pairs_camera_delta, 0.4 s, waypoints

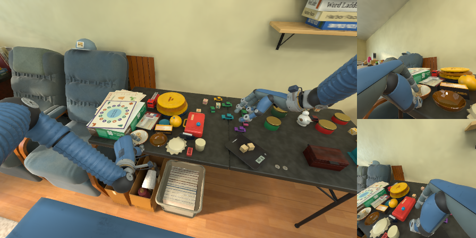R 322 -26 789, -65 58 50, -1 -66 75, 26, tips 27 39 197, 28 111 200, 11 70 119, -18 65 106. L -238 146 919, 17 6 98, 55 82 -15, 8, tips 26 -51 198, 29 -98 200, 11 -70 118, -19 -65 106. Camera 764, 0 -75 -66

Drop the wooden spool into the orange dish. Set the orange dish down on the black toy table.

R: position x=+1 y=-1 z=+0 grip=+1 thumb thumb_x=+0 thumb_y=-1 thumb_z=+0 index index_x=+0 index_y=+0 index_z=+0 middle middle_x=+0 middle_y=+0 middle_z=+0 ring ring_x=+0 ring_y=+0 ring_z=+0 | L: position x=+20 y=-34 z=-83 rotation rx=+0.4 ry=-0.1 rz=+0.1 grip=-1 thumb thumb_x=+0 thumb_y=-1 thumb_z=+0 index index_x=+0 index_y=+0 index_z=+0 middle middle_x=+0 middle_y=+0 middle_z=+1 ring ring_x=+0 ring_y=+0 ring_z=-1
